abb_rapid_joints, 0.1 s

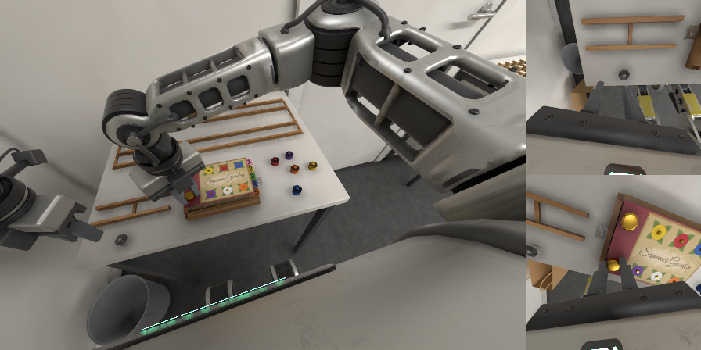R joints 94 -1 -102 94 -87 78 -115, 346 86 846, 0 0 -100, 49 -87 0, 22. L joints 89 78 -94 135 86 -86 40, 304 280 864, 0 0 -100, -29 -96 0, 34. Torso joints 342. Base. Head -17 55. Camera 109 -21 1205, 55 -17 -82, -29 -96 0
T_ROB_R: MoveAbsJ [94.2,-1.1,-101.8,94.0,-86.7,77.9,-114.6], vmax, fine, tool0;
T_ROB_R: g_MoveTo 21.8;
T_ROB_L: MoveAbsJ [88.6,78.1,-94.2,134.9,85.8,-86.4,40.4], vmax, fine, tool0;
T_ROB_L: g_MoveTo 34.1;
Set_torso [342.5];
Set_base [0.0,0.0,0.0];
Set_head [-17.0,55.0];

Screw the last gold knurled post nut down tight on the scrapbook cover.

T_ROB_R: MoveAbsJ [94.6,-1.3,-102.1,93.9,-86.4,77.6,-84.2], vmax, fine, tool0;
T_ROB_R: g_MoveTo 0.0;
